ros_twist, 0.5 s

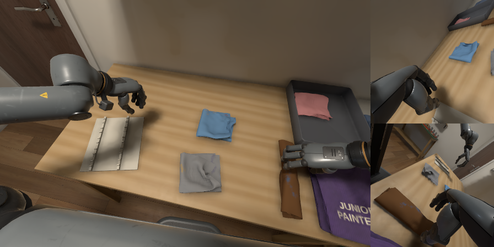R 358 -317 74, 15 -3 -99, 13 99 -1, 64, tips 17 7 124, 27 86 125, 6 87 124, -16 87 121. L 466 226 146, 1 0 -100, -86 50 -1, 18, tips 17 -30 123, 25 -63 124, 6 -64 124, -14 -64 121. Base. Head 8 55. Camera 122 9 580, 57 8 -82, 14 -99 0

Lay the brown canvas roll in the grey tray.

right_twist: {linear: {x: -0.009, y: 0.003, z: -0.021}, angular: {x: 0.00, y: 0.00, z: 0.02}}
right_gripper: {position: 0.064}
right_thumb: {thumb_x: 0.000, thumb_y: 0.000, thumb_z: 0.000}
right_index: {index_x: 0.000, index_y: 0.000, index_z: 0.000}
right_middle: {middle_x: 0.000, middle_y: 0.000, middle_z: 0.000}
right_ring: {ring_x: 0.000, ring_y: 0.000, ring_z: 0.000}
left_twist: {linear: {x: 0.000, y: 0.000, z: 0.000}, angular: {x: 0.00, y: 0.00, z: 0.00}}
left_gripper: {position: 0.018}
left_thumb: {thumb_x: 0.000, thumb_y: 0.000, thumb_z: 0.000}
left_index: {index_x: 0.000, index_y: 0.000, index_z: 0.000}
left_middle: {middle_x: 0.000, middle_y: 0.000, middle_z: 0.000}
left_ring: {ring_x: 0.000, ring_y: 0.000, ring_z: 0.000}
cmd_vel: {linear: {x: 0.000, y: 0.000}, angular: {z: 0.000}}
head: {pan: 0.00, tilt: 0.00}
